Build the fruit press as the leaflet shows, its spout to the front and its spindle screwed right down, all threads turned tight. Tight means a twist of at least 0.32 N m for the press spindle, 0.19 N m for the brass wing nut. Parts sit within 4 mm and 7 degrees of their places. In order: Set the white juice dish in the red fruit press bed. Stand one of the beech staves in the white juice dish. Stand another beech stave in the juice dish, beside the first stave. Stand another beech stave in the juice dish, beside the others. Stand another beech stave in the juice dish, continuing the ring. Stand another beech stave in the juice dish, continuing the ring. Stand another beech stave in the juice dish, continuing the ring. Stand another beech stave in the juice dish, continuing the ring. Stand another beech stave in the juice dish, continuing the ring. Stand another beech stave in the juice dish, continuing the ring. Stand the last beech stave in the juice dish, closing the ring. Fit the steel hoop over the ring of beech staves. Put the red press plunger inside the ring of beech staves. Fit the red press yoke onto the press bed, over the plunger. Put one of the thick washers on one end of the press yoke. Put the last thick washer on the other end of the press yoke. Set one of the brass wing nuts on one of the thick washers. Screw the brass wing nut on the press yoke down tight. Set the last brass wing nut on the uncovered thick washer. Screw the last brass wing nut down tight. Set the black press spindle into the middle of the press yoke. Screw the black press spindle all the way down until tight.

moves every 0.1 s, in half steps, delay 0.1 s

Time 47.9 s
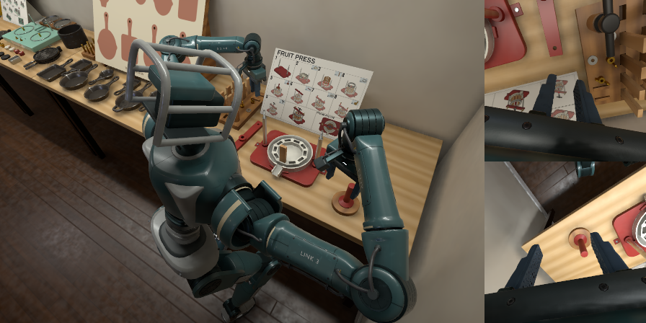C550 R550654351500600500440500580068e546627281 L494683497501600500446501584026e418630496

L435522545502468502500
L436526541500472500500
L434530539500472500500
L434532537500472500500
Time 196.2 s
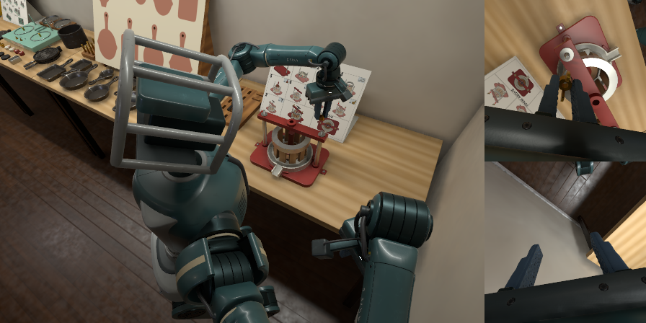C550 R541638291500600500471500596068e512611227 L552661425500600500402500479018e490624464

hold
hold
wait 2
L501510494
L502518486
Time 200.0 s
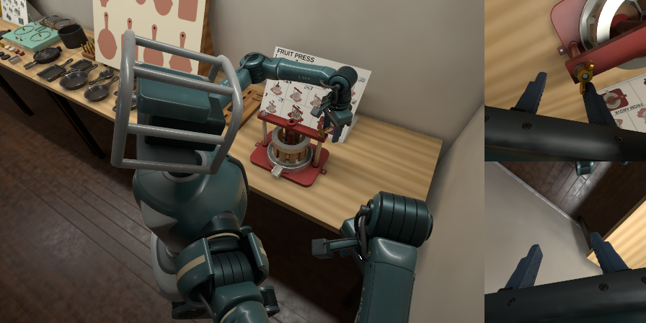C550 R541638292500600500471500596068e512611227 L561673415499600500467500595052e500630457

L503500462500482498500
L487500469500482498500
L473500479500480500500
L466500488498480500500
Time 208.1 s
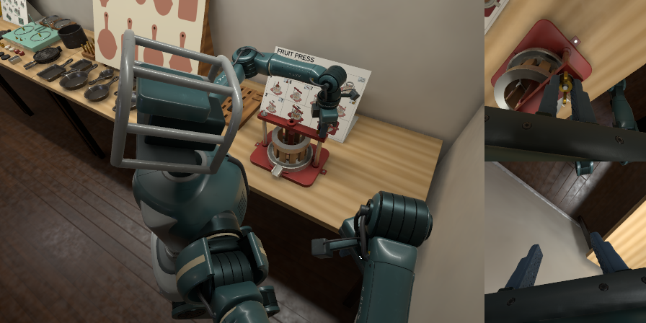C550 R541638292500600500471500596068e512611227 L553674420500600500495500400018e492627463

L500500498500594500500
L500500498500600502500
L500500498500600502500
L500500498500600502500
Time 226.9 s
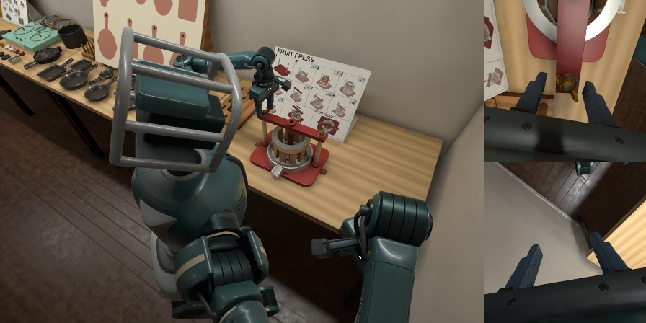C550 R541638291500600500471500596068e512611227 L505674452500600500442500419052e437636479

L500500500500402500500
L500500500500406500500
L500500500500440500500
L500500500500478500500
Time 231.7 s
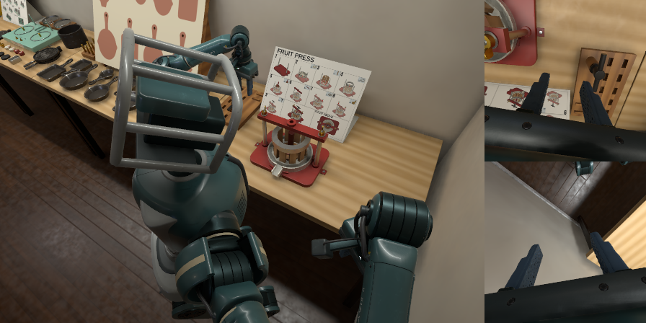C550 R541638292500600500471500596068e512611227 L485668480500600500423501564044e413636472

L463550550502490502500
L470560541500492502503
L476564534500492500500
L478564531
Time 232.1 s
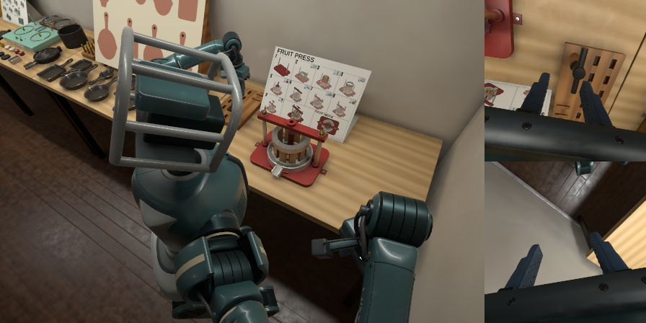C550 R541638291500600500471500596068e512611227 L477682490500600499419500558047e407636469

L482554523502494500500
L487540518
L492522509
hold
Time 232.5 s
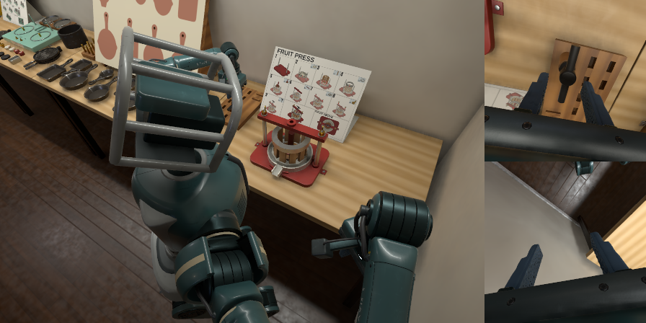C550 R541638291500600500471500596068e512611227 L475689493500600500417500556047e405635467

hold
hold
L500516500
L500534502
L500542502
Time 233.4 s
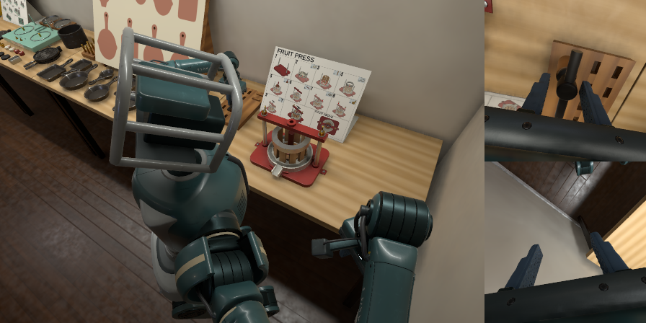C550 R541638291500600500471500596068e512611227 L475698494500600500417500556034e404636467

hold
L500500500
hold
Le502488500
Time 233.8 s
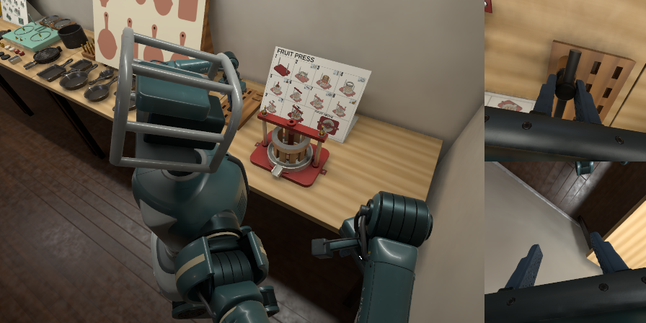C550 R541638291500600500471500596068e512611227 L475698494501600500417500556025e404636467

Le504476501
Le504472501
Le508468501
Le508470501
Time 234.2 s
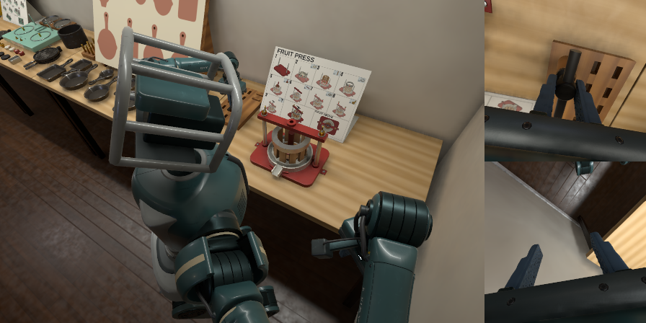C550 R541638291500600500471500596068e512610227 L475698494501600500417500556025e405630467

Le504468499
Le508468499
Le510468500
Le512470500
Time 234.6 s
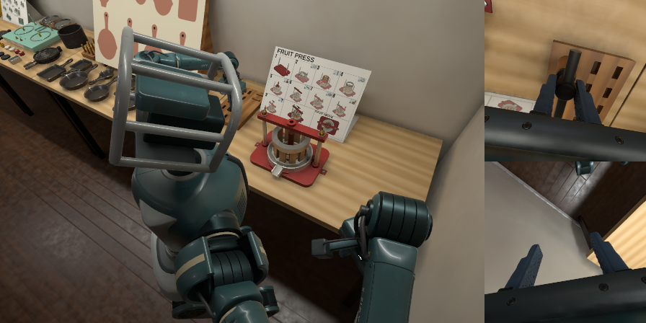C550 R541638291500600500471500596068e512611227 L475698494500600500417500556025e407623467

Le511466498
Le513464498
L498500500e516466499
L498496500e513466496
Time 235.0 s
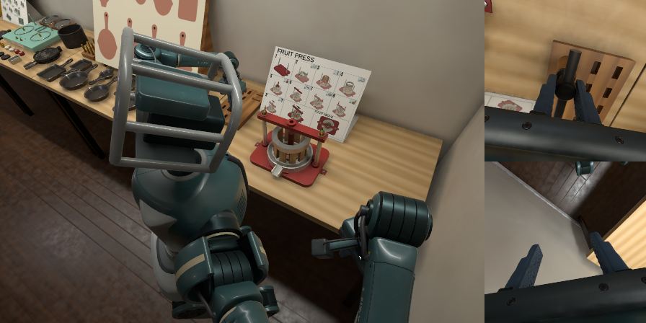C550 R541638291500600500471500596068e512610227 L475698494501600500417500556025e409616467

L498478500e505474493
L502458500
L500440500
L502428498
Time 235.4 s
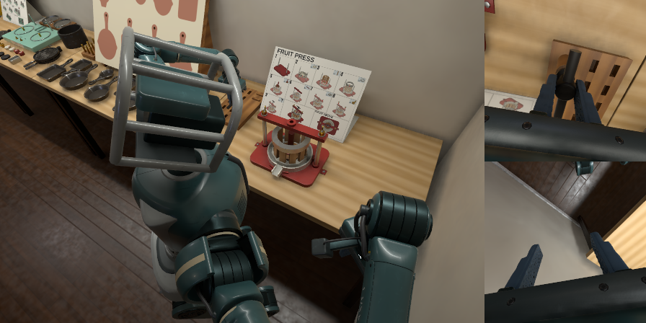C550 R541638292500600500471500596068e512611227 L475692493500600500417500556025e409612465

L513424494500496500500
L531422487500492500500
L546414480500490500500
L556404473500488500500
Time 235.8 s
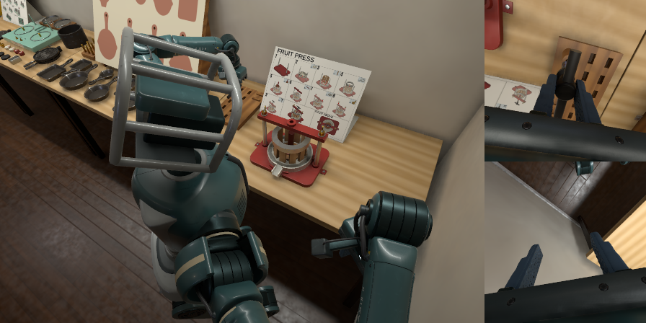C550 R541638292500600500471500596068e512611227 L479676492500600500415500553025e410611465

L558402470500488500500
L560408470500488500500e549500523
L568428459500484498500e560486519
L576450449500482498500e563466509
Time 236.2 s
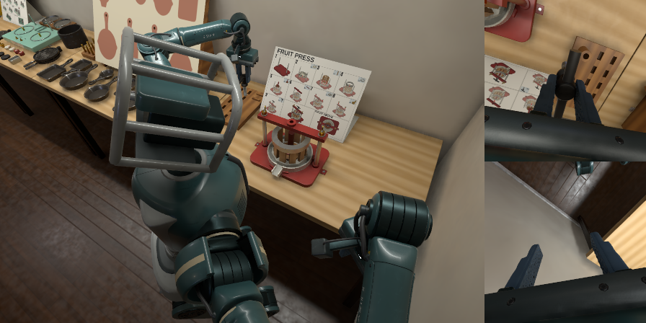C550 R541638292500600500471500596068e512611227 L493655484500600500410499544025e420611470

L578470439500480498500e563448497
L577486431500480498500e563436487
L566496426500482498500e555446486
L555496429499482496500e547460486
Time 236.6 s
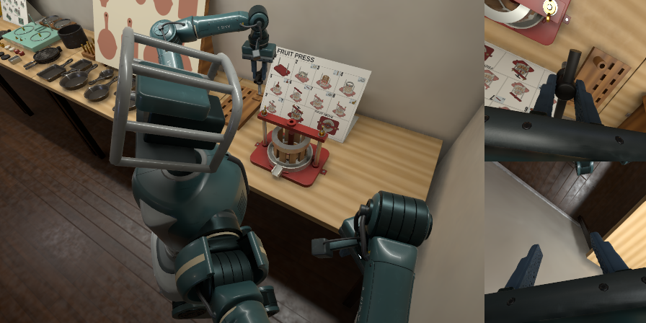C550 R541638292500600500471500596068e512610227 L507652472499600500405499532025e433599468

L545496431499484496500e539466485
L541498430500484498500
L539498430500484498500
L539496430500484498500
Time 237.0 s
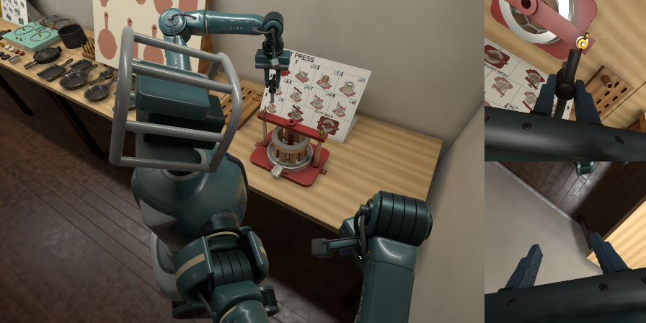C550 R541638292500600500471500596068e512610227 L517652455499600500402499518025e443591464

L537496429500486498500
L537496429500486498500
L533498439500486498500e541486485
L526498454500490498500e533504500
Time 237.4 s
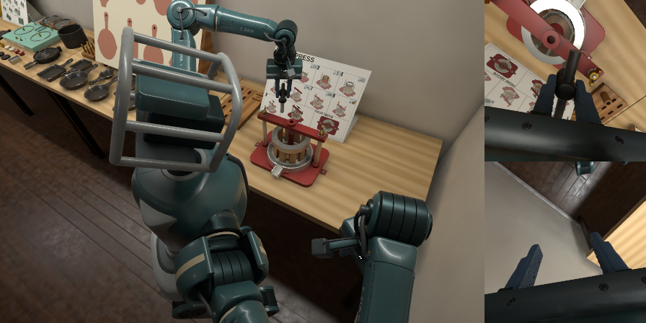C550 R541638291500600500471500596068e512610227 L523652443499600501400499509025e452585459

L515498474498494498500e518508503
L506496489e506502501
hold
hold
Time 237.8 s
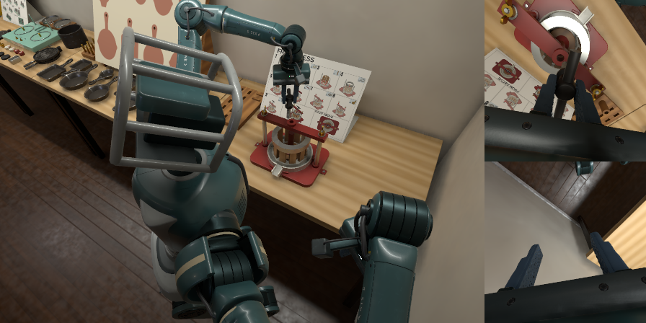C550 R541638292500600500471500596068e512610227 L526652438500600500400500505025e455586459

L502502498
L507504497
L509504495
L509502495e513508504
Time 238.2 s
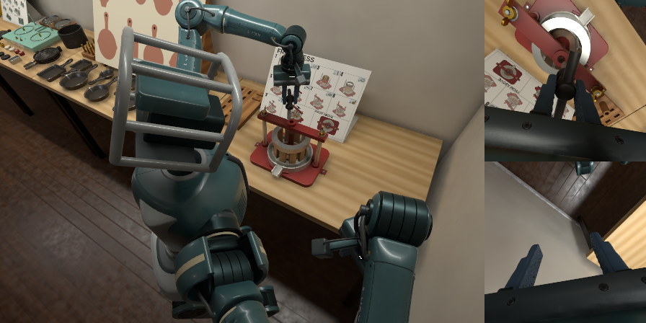C550 R541638292500600500471500596068e512611227 L527653437500600500400500505025e456586459

L507504495500500502500e515512509
L507506495e513512506
L507508497
L504508499
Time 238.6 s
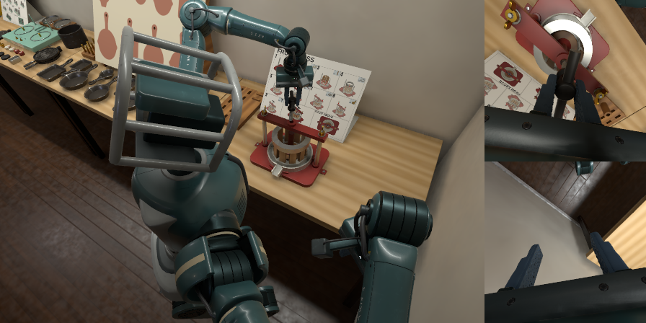C550 R541638292500600500471500596068e512611227 L529654436499600500400499505025e459588460

L500512498
L498518500
L500524500
L500528500
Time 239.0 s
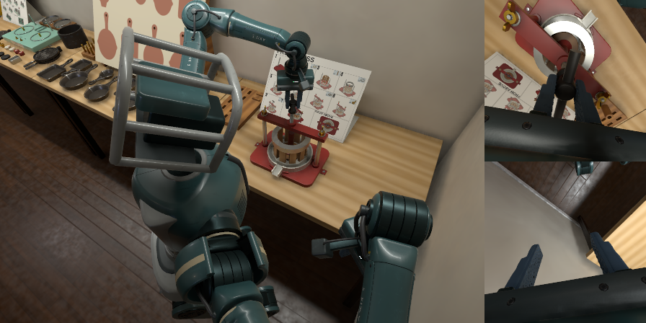C550 R541638291500600500471500596068e512611227 L529657436499600500400499505025e460589461

L500526500
L500524500
L498520500
L498516500
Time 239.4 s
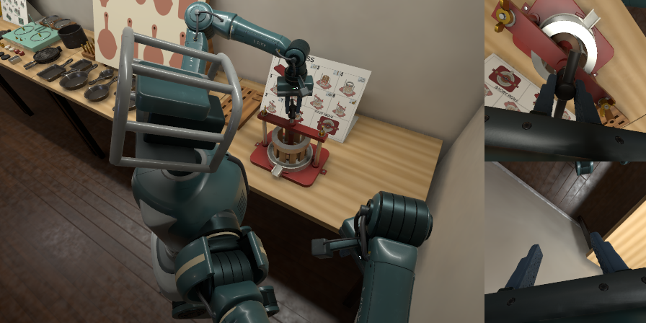C550 R541638292500600500471500596068e512611227 L529663436499600500400499505025e461590461

L500508500
hold
hold
L500504500500544500500
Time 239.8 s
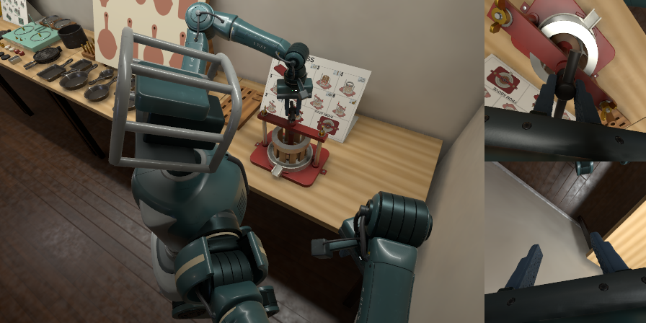C550 R541638291500600500471500596068e512611227 L529664436500600500400500505025e461590462

L500506500500588500500
L500506500500608502500
L500506500500610502500
L500506500502610502500
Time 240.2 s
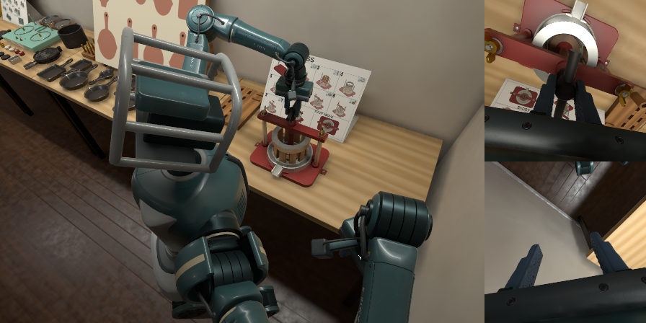C550 R541638291500600500471500596068e512611227 L529664436500600500420500560025e461595465

L500506500502608502500
L500506500502610502500
L500506500502602502540
L500506502502568502540e505518509
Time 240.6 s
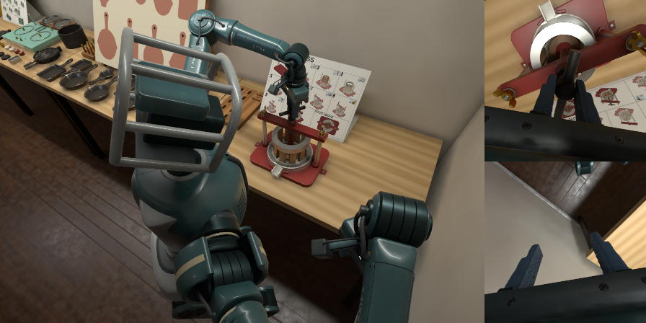C550 R541638291500600500471500596068e512611227 L529664436501600500485500599025e461599467

L500506502502526502540
L500502500502504500540
L498500500500500500533
L498500500500500500500
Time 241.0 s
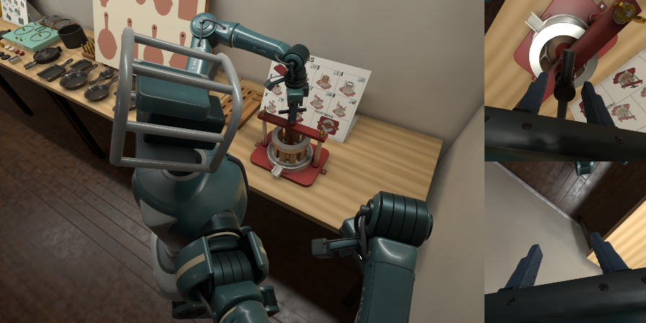C550 R541638291500600500471500596068e512611227 L529665436500600501505499600058e462600468

hold
hold
L505498497
L525496476500492500500
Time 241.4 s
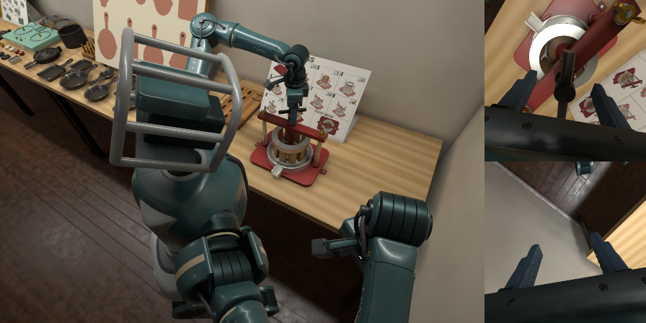C550 R541638291500600500471500596068e512611227 L529665436500600501505499600077e462600468

L545494455498484500500
L544498445500482500500
L532500447500482500500
L509500447500480500500
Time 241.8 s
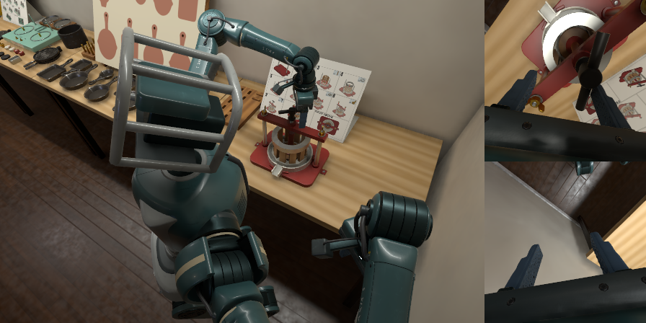C550 R541638291500600500471500596068e512611227 L536665428499600501495499600078e472595461

L493500450498480498500e514496492
L474500463498482498500e496508509
L461500481498482500500e481510517
L452502496500480500500
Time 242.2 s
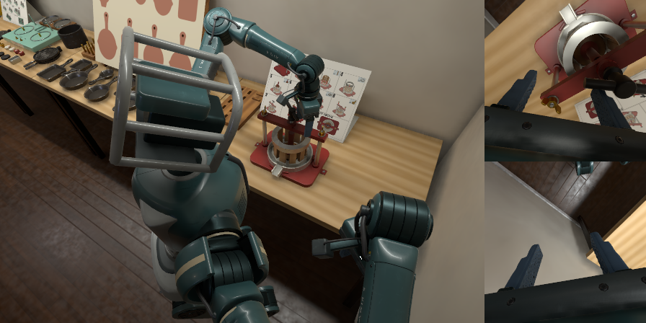C550 R541638291500600500471500596068e512610227 L534665419500600500481500598077e473595461

L450502505500480500500
L461500526500480500500
L477500547500480502500
L500502557500480502500
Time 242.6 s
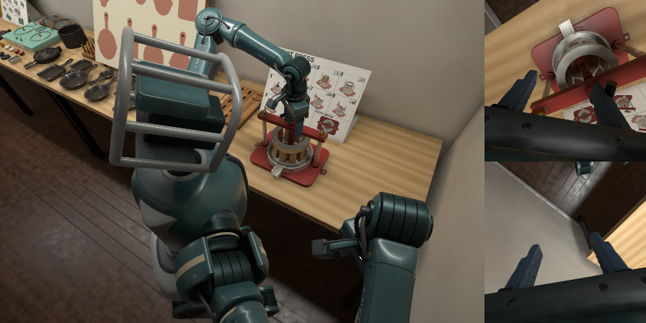C550 R541638291500600500471500596068e512611227 L526665422501600500467500595076e464597465

L521502554500480500500
L539502545502480500500
L551502535502482500500
L561502521502482500500
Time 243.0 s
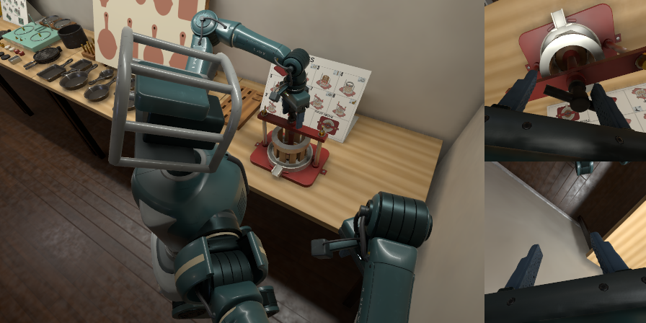C550 R540638291500600500471500596068e512610227 L531665431500600500454500589077e466597465

L560500503500482500500
L553500479500482498500
L540500460500482498500
L515500452500482498500e526492480
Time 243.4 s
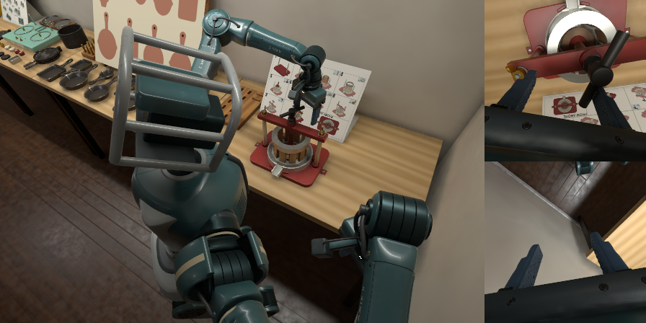C550 R541638292500600500471500596068e512610227 L543665430499600500441499581077e476595459

L492500454500482498500
L475502459498480498500e496498501
L467500470498480500500e488506512
L458500486500480500500e476508518
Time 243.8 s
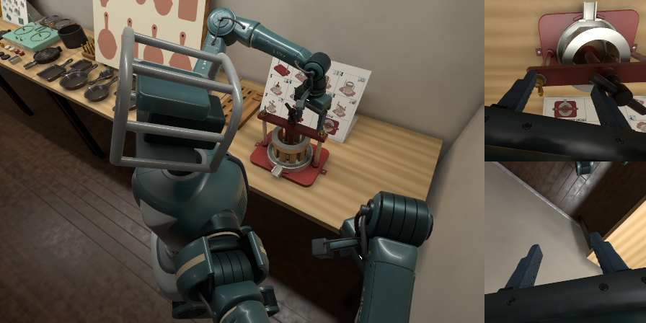C550 R541638292500600500471500596068e512610227 L539666421500600500430500572077e476595459

L452502506500480500500
L456502529500480500500
L466502543500482502500
L480502531500490502500
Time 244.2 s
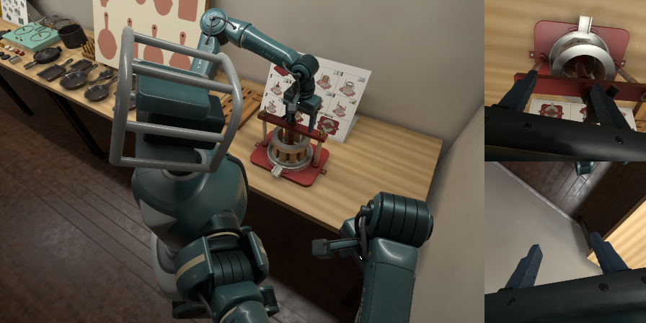C550 R541638291500600500471500596068e512611227 L532666424501600500422500563077e468596464

L491500515
hold
hold
L510500524500492500500
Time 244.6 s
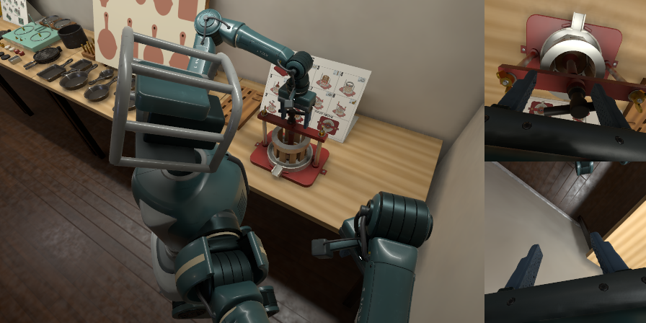C550 R541638291500600500471500596068e512611227 L530666427500600500420500560077e466597465

L522500547500484500500
L535500557500480500500
L542500550502480500500
L550502529502482498500
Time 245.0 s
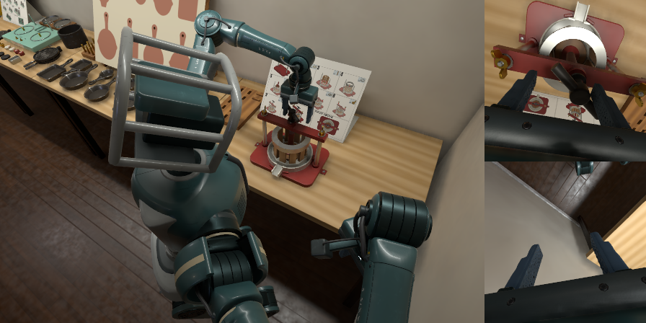C550 R541638291500600500471500596068e512610227 L535666436500600499414500551077e467598465

L556502506502482498500
L552502483500482500500
L542500467500482498500
L520500459500482498500
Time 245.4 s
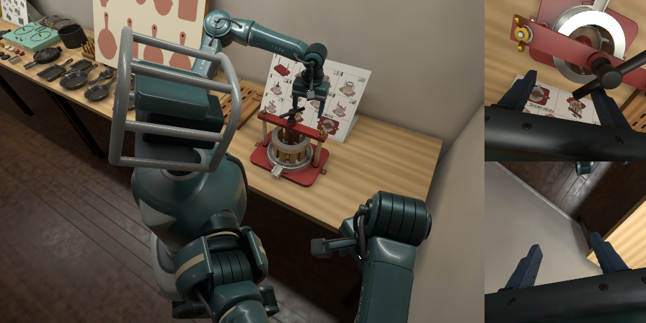C550 R541638292500600500471500596068e512610227 L545666436500600500408500538077e477596460

L496500455500482498500e510492490
L479500456498480500500e498502502
L470500462498480500500e490508510
L457500480500480500500e474506518
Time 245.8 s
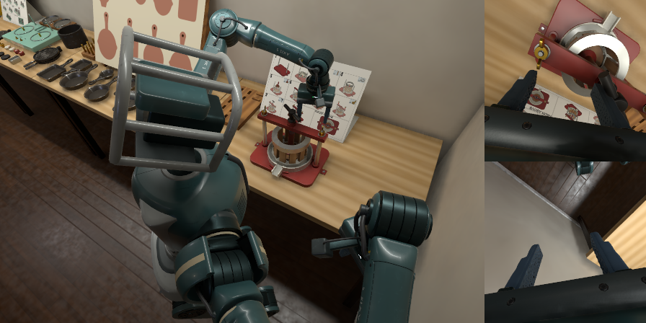C550 R541638292500600500471500596068e512611227 L544667427500600500403500526077e477596459

L449500503500482500500e459502523
L452502528500482500500
L464502544500480502500
L480502555500480502500
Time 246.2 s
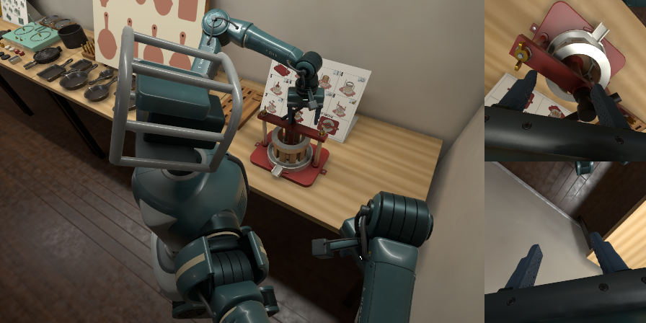C550 R541638291500600500471500596068e512610227 L535667429500600500401500512077e468597464

L495502560500480500500
L513502561500480500500
L529500554500482500500
L546500537502482500500
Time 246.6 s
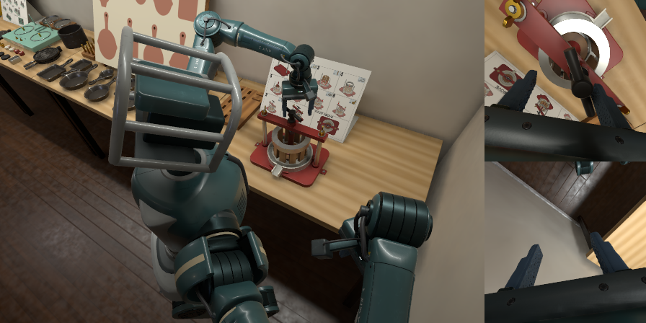C550 R540638291500600500471500596068e512610227 L536667442500600499400500495077e466599466

L552502513502482500500
L551500489502482498500
L536500468500482498500
L522500457500482498500
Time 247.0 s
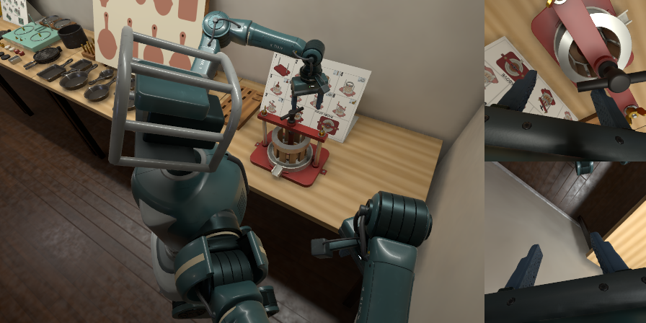C550 R541638292500600500471500596068e512610227 L545667443500600500401500484077e474597462

L510500455500482500500
L492500456500480500500e506492491
L470502462500480500500
L453502477498480500500
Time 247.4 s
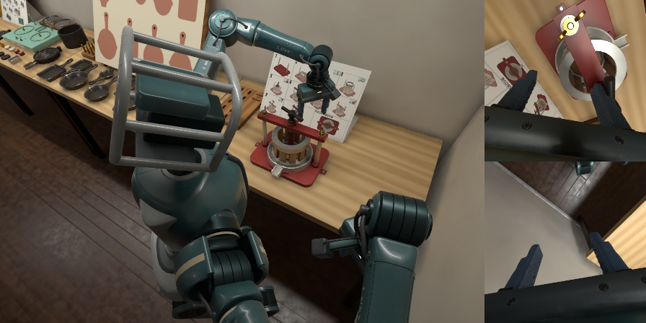C550 R541638291500600500471500596068e512610227 L545667434500600501404500470077e476595460

L444500494498482500500
L450500519500480500500
L459500535500480500500
L461502524500478502500
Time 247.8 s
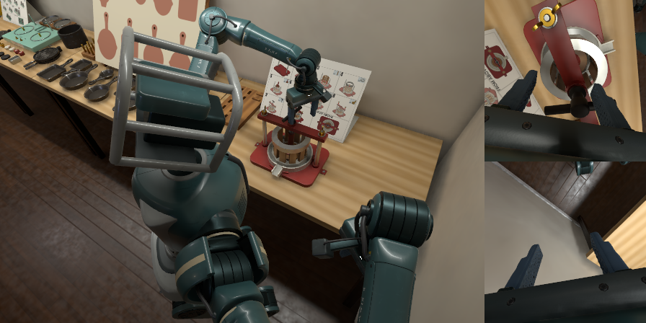C550 R541638291500600500471500596068e512610227 L535667435501600500410501457077e466595463

L461502501500470502500
L475500491500444500500
L491500494500416500500
L500500500500402500500e501480484
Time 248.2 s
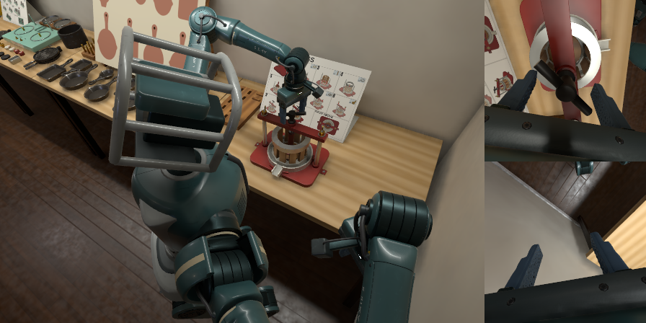C550 R541638291500600500471500596068e512610227 L529668436500600500428500430077e462593463

L502500500500406500500
L500500500500440500500
hold
hold
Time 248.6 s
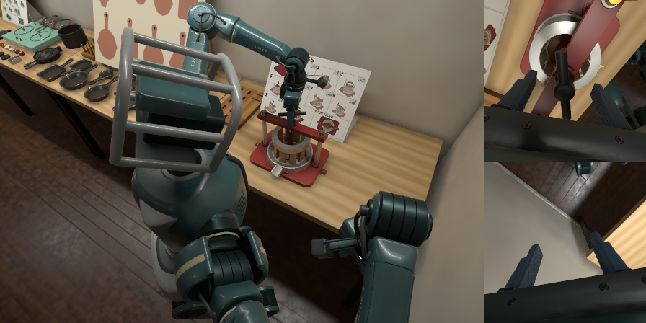C550 R541638291500600500471500596068e512611227 L529668436500600500474500403077e462590461

hold
L500500500500500500460
L500500500500500500460
L500500500500500500460
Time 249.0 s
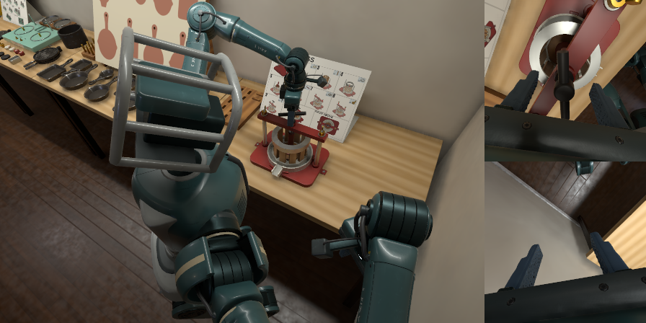C550 R541638291500600500471500596068e512611227 L529668436500600500474500403064e462590461

L500500500500500500460
L500500500500500500460
L500500500500500500460
L500500500500500500464
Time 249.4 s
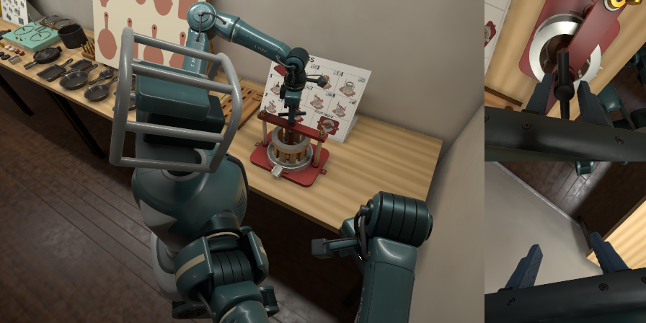C550 R541638291500600500471500596068e512611227 L529668436500600500474500403028e462590461

hold
hold
hold
L498500498500524500500
L498500498500566500500
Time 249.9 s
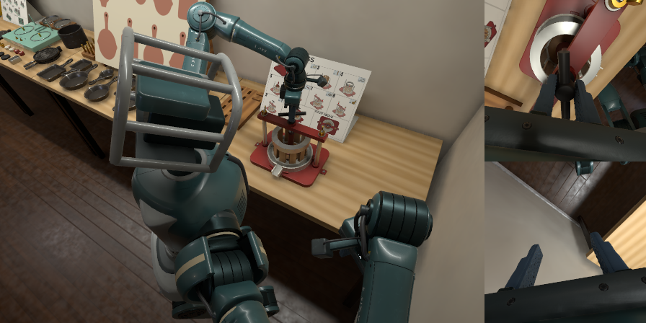C550 R541638292500600500471500596068e512611227 L529668436500600500473500404025e462590461

L498500498500596500500
L500500498500610502500
L500500498500610502500e503528519
L500500500500610502500
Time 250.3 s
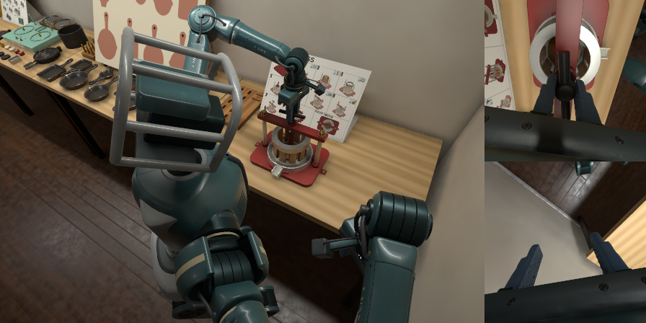C550 R541638292500600500471500596068e512611227 L529668436500600500418500442025e462595465

L500500500500608502500
L500500500500608502500
L502500500500608502500
L502500500500612502500e504522513
